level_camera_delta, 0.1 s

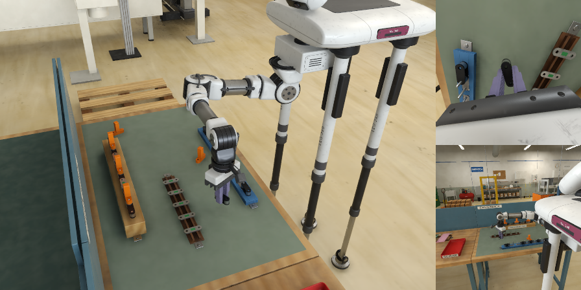R 19 822 900, -1 100 -1, -66 -1 -75, 17. Base. Camera 1738, 0 57 82, 100 -1 0

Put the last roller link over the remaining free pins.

R520480556501523499483 B500500500
